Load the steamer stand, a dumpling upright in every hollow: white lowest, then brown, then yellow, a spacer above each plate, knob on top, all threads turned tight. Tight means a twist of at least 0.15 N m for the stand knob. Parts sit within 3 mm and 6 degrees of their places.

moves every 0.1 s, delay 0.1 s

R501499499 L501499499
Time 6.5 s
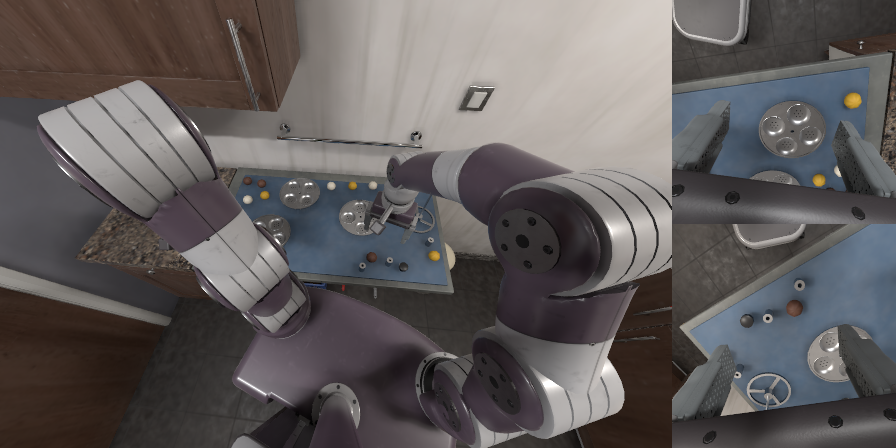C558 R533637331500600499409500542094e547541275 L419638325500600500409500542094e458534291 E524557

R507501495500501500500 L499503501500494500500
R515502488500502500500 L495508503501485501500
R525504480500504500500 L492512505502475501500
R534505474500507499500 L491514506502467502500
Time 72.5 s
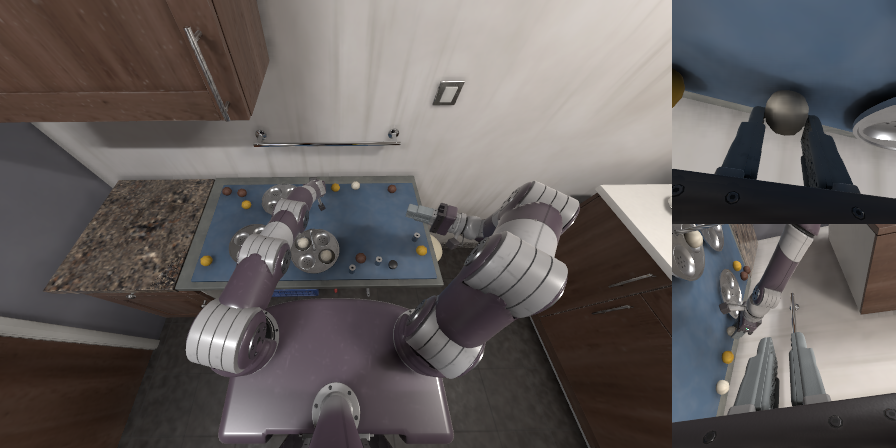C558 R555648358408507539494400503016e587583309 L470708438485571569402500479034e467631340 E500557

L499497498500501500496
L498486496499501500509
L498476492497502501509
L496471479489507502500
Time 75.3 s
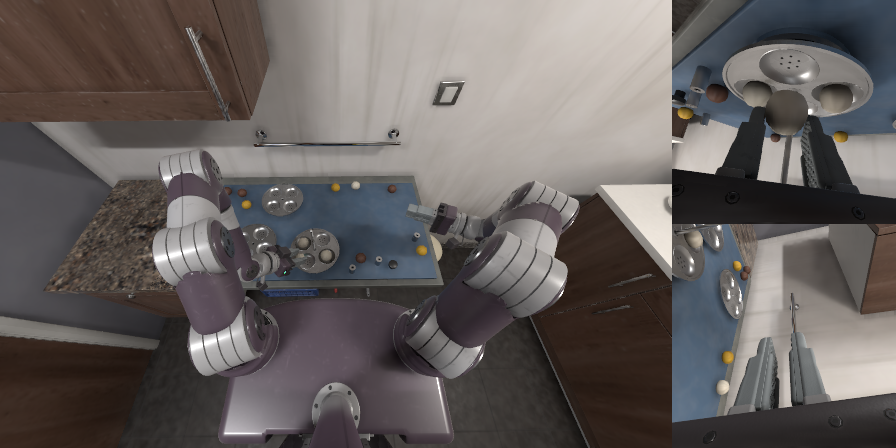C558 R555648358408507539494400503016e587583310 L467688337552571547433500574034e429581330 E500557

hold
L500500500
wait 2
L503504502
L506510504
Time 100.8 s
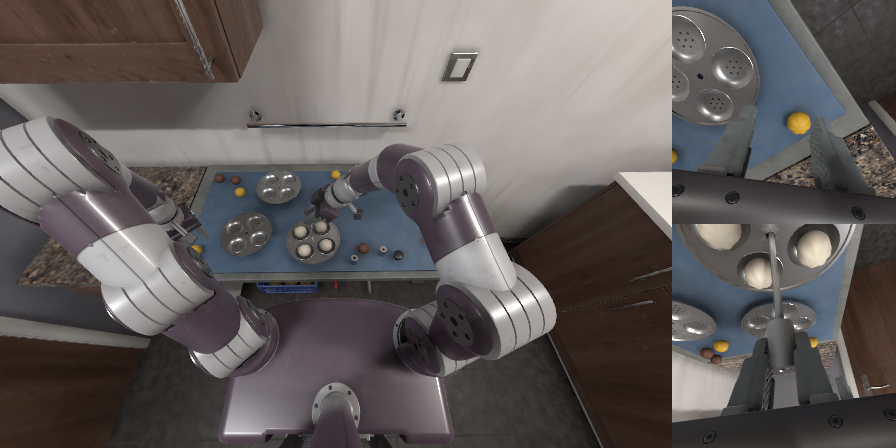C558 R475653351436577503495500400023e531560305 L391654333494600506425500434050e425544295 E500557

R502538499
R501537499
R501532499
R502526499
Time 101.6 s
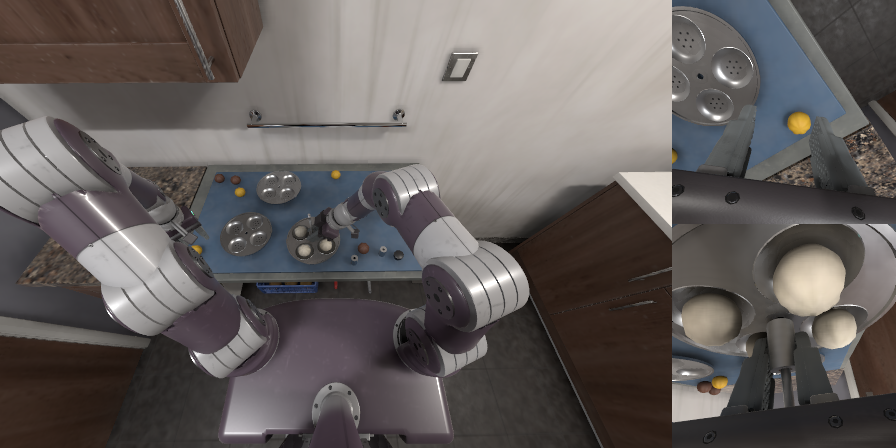C558 R476678350436577504495500400023e528576313 L391654333494600506425500434050e425544295 E500557

hold
hold
hold
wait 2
R509491499 L507503509502498500496
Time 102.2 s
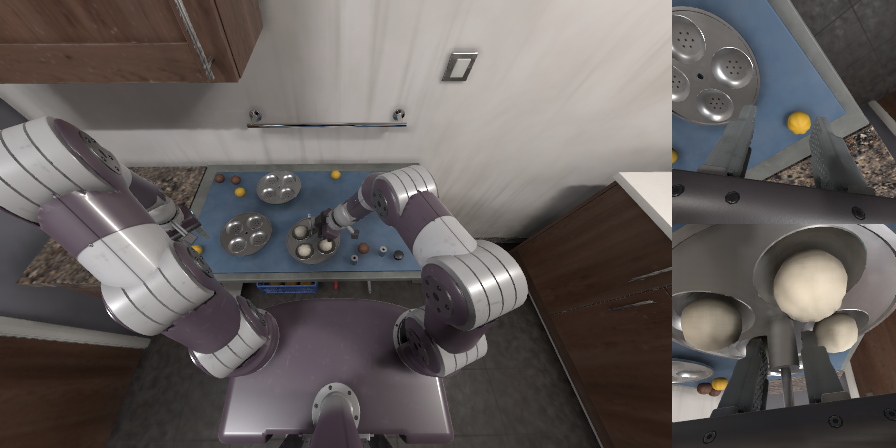C558 R476678350436577504495500400033e528576313 L391654333494600506425500434050e425544295 E500557

R518482498499501500500 L514509520504496499486
R529476497496505498500 L521513531507493497500
R538473495492510496500 L527516539511489495485
R547474494489515495500 L530519546515486494500
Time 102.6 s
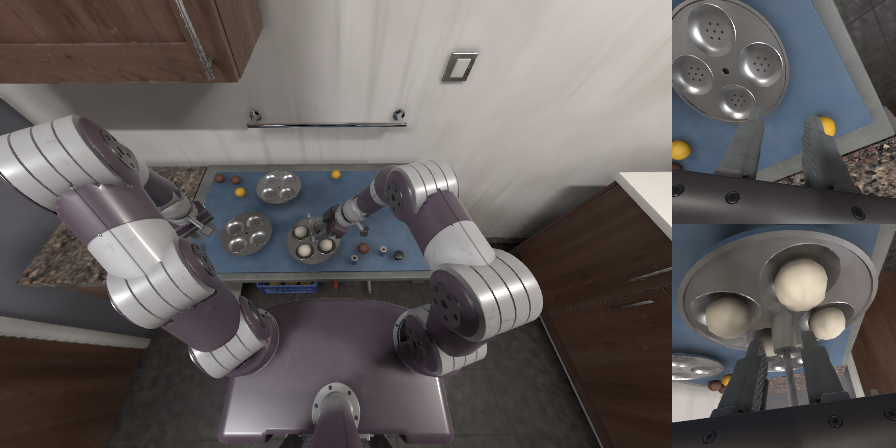C558 R487668349439579504487495401033e534566308 L400660346497599516433510426021e426548302 E500557

R554478492486519493500 L532521549517484492492
R557481491485522492500 L533521551517483490500
R558483490484525491500 L532520552518483488500
R559484490484528490500 L532519551518484487500
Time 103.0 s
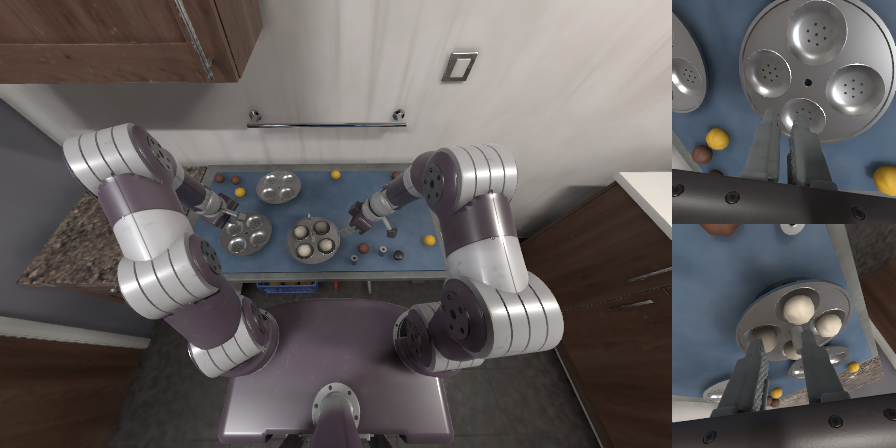C558 R511660346449586505454478414033e544554302 L414670369504592540456538418013e429559311 E500557

R560484490484530490500 L532518550517485487500
R560484490485532490500 L530517547515487488500
R560485491486533489500 L527515542512490490500
R560484491487534489500 L522512533509493492500
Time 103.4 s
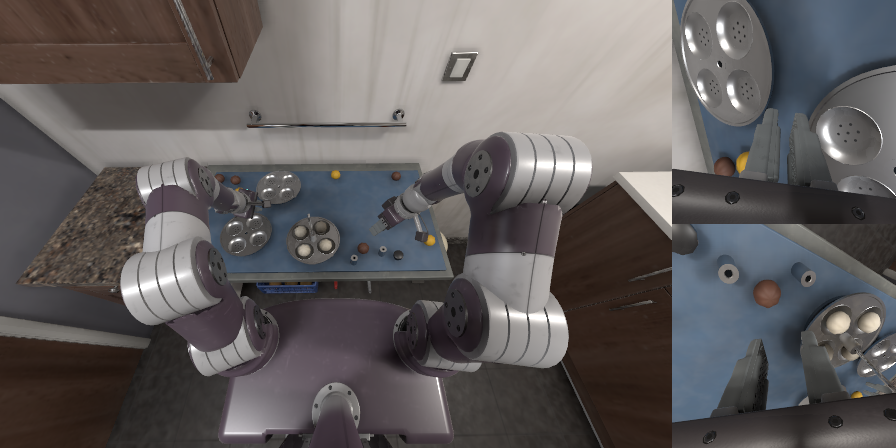C558 R537653342464593506417472451033e551546295 L426678390510580559481559422013e434577316 E500557

R560484490489535489500 L515508523506496495500
R559484489491535489500 L508504511
R559483490492535489500
R560483490494534490500
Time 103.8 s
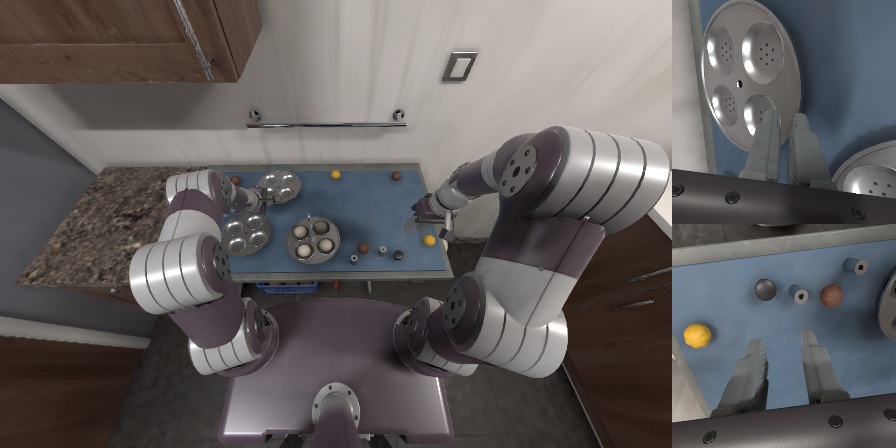C558 R566645338484598507402483511033e555541288 L431681396511577563486564424013e436583318 E500557

R560483490496532490500
R559483490497530491500 L500499500
R558483490498528492500
R554484490499524493500
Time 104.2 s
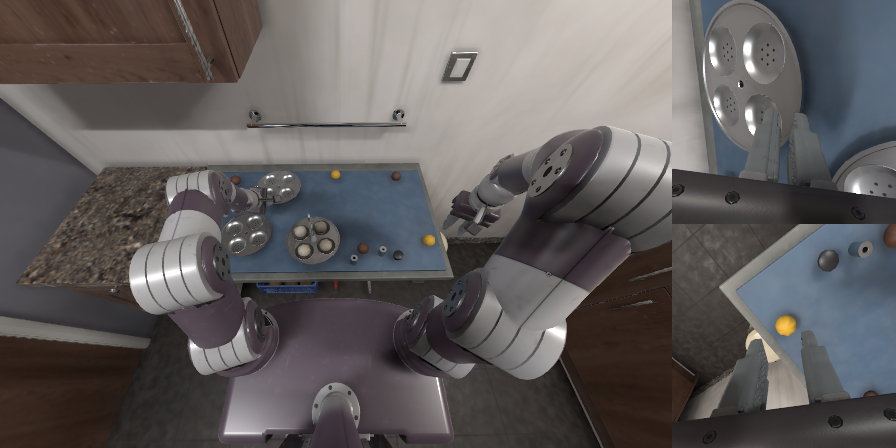C558 R588639335497600507412494548033e560540284 L431681396511577563486564425013e436583318 E500557

R549485492500519493500
R538488493500513495500
R528491494500509496500
R515494496
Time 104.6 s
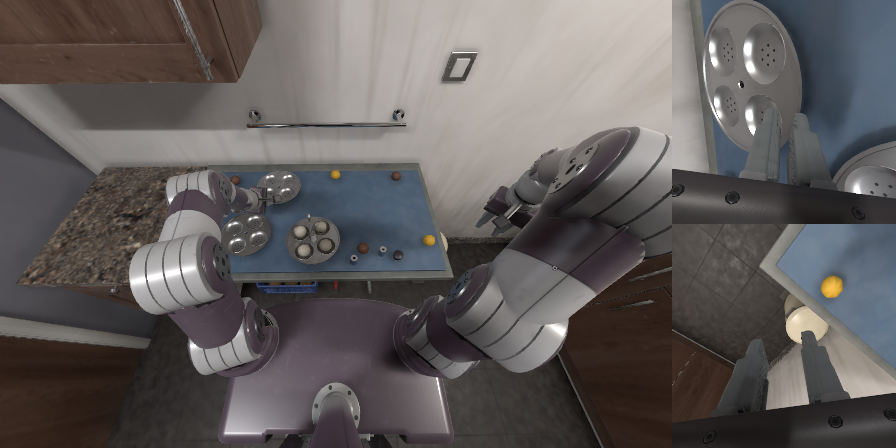C558 R605634332505600507425499566033e563540284 L430681396511577563486564425013e436583318 E500557

R505497498
hold
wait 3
R499500499
R498500500
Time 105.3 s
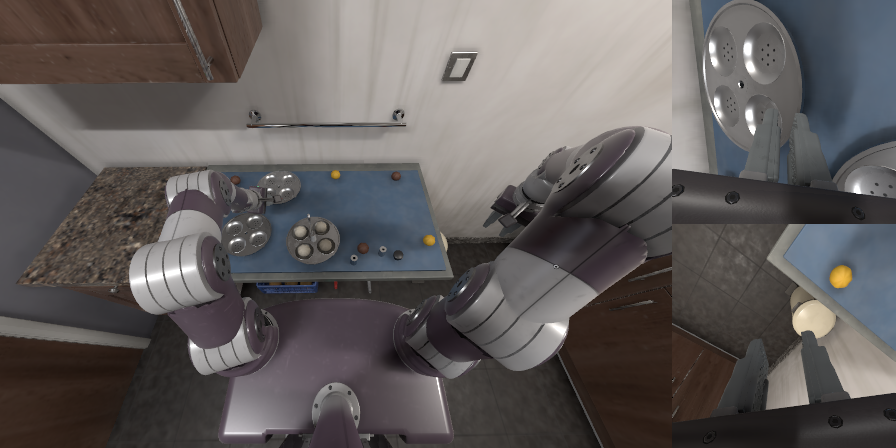C558 R607633332506600507425500566033e564540284 L430681396511577563486564425013e436583318 E500557

hold
hold
hold
L499504499
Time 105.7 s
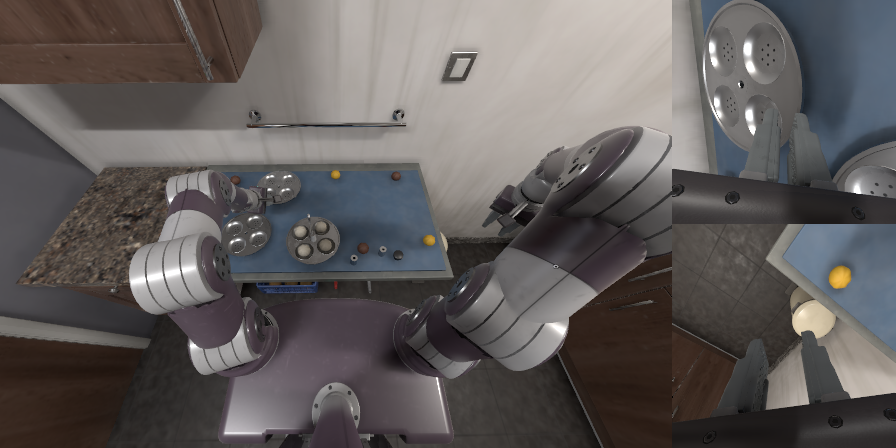C558 R606633332506600507425500566033e564540284 L430681396511577563486564425013e436583318 E500557

L498510499
L498513500500501499500
L498513502
L499511503
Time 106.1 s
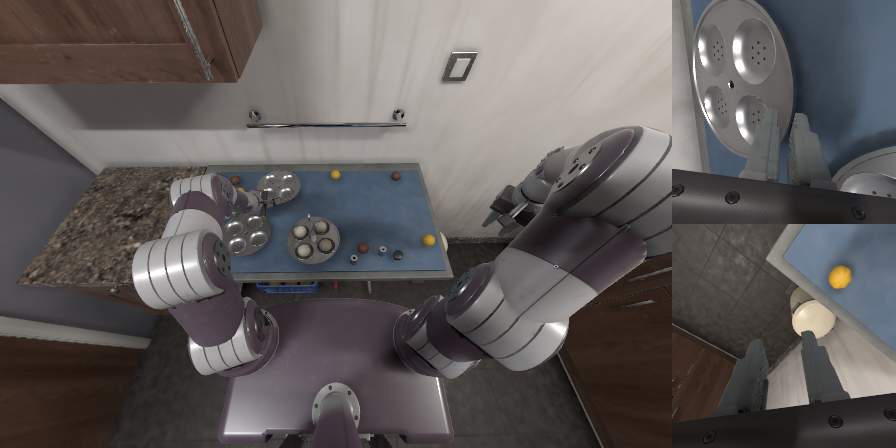C558 R606633332506600507425500566033e564540284 L430686397512577563486564425013e435587319 E500557

L500509503
R500499498 L501505504
L502502506
L502499507
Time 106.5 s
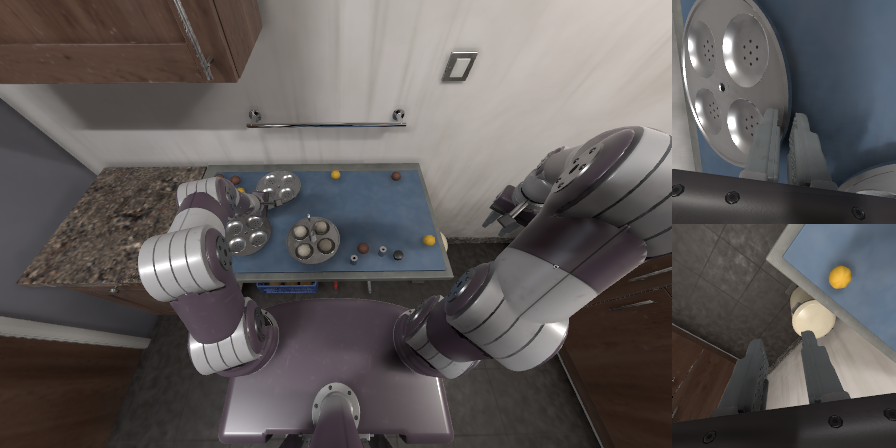C558 R606633332506600507425500566033e563540284 L430689400512577563486564425013e435591322 E500557

L501500507
L500500505
L500501502501500500486
hold
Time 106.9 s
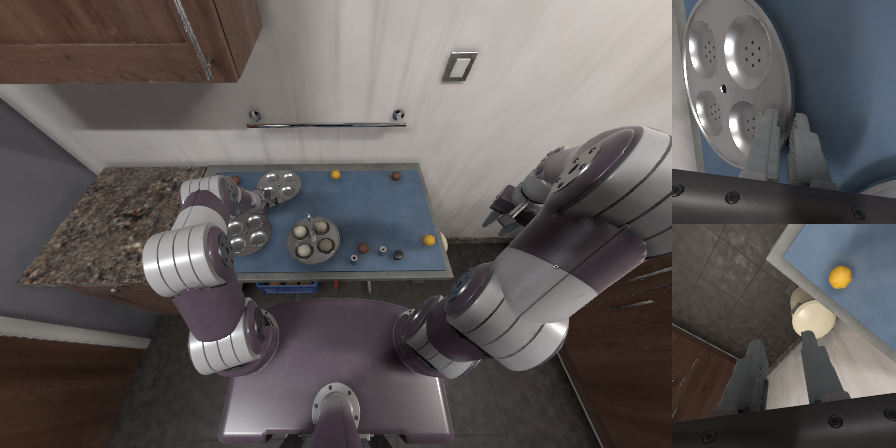C558 R606633332506600507425500566033e563540284 L430690401512577563486564425005e435591323 E500557

hold
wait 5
L500498499
hold
hold
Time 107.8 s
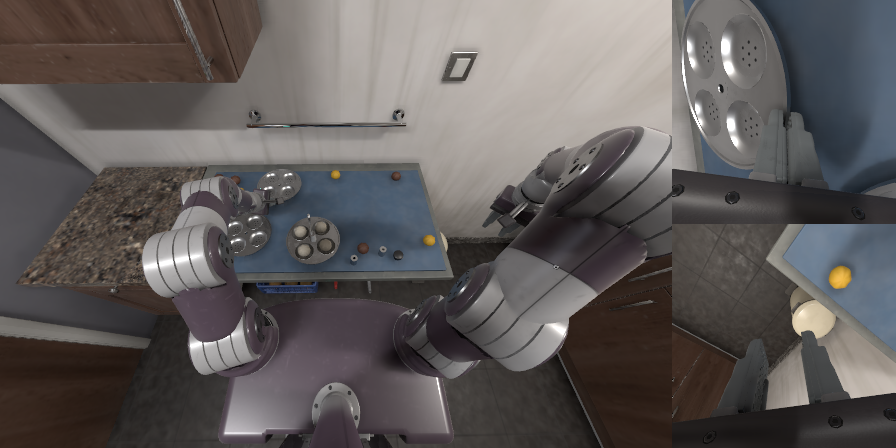C558 R606633332506600507425500566033e563540283 L431690401512577563486564425005e435591322 E500557

hold
L499492498
L499486496
L499481496
